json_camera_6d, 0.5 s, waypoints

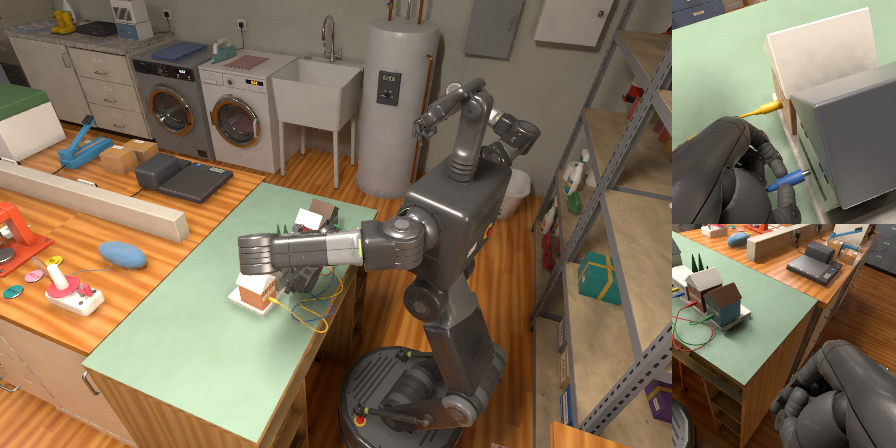R 336 -318 1569, -8 96 25, -99 -11 11, 0, tips 21 44 80, 18 48 125, 6 44 74, -10 40 66, -23 39 60. L -141 197 1290, -33 43 84, 47 -70 54, 0, tips 18 -35 106, 19 -56 108, 7 -45 63, -10 -43 55, -22 -42 51. Base. Camera 1865, 2 -78 -63
{"right": {"position": [0.336, -0.318, 1.569], "rotation": [-0.133, 0.242, -0.961, -0.988, -0.111, 0.109], "gripper": 0.000, "thumb": [0.021, 0.044, 0.080], "index": [0.018, 0.048, 0.125], "middle": [0.006, 0.044, 0.074], "ring": [-0.010, 0.040, 0.066], "little": [-0.023, 0.039, 0.060]}, "left": {"position": [-0.141, 0.197, 1.290], "rotation": [-0.820, -0.571, -0.024, 0.469, -0.697, 0.542], "gripper": 0.000, "thumb": [0.018, -0.035, 0.106], "index": [0.019, -0.056, 0.108], "middle": [0.007, -0.045, 0.063], "ring": [-0.010, -0.043, 0.055], "little": [-0.022, -0.042, 0.051]}, "base": [0.000, 0.000, 0.000]}

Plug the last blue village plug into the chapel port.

{"right": {"position": [0.336, -0.318, 1.568], "rotation": [-0.133, 0.244, -0.961, -0.988, -0.111, 0.109], "gripper": 0.000, "thumb": [0.021, 0.044, 0.081], "index": [0.017, 0.048, 0.124], "middle": [0.006, 0.044, 0.075], "ring": [-0.010, 0.040, 0.067], "little": [-0.022, 0.039, 0.060]}, "left": {"position": [-0.144, 0.194, 1.292], "rotation": [-0.822, -0.570, -0.007, 0.475, -0.691, 0.545], "gripper": 0.000, "thumb": [0.021, -0.049, 0.100], "index": [0.022, -0.042, 0.099], "middle": [0.007, -0.045, 0.063], "ring": [-0.010, -0.044, 0.055], "little": [-0.021, -0.042, 0.051]}, "base": [0.000, 0.000, 0.000]}
